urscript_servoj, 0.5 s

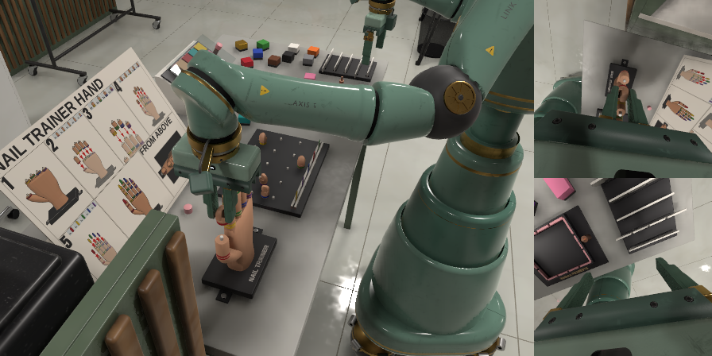R joints 6 -1 -9 100 48 -132 57, 366 -189 107, 0 0 -100, 0 -100 0, 110. L joints 11 49 21 70 84 -125 -66, 331 641 209, 0 -1 -100, 99 17 0, 17. Torso joints 497. Base. Camera 46 1017 693, 36 -65 -67, -87 -49 1
servoj([0.1051, -0.0169, -0.1517, 1.7528, 0.8432, -2.3115, 0.9997]) # right
rq_move(0) # right
servoj([0.1921, 0.8593, 0.3669, 1.2210, 1.4720, -2.1746, -1.1445]) # left
rq_move(216) # left
set_torso([0.497])
set_base([0.000, 0.000, 0.0000])

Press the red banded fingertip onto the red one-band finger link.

servoj([0.2217, 0.8331, 0.3300, 1.1231, 1.3691, -2.0453, -1.2559]) # left
rq_move(254) # left
set_base([0.000, 0.000, -0.0001])
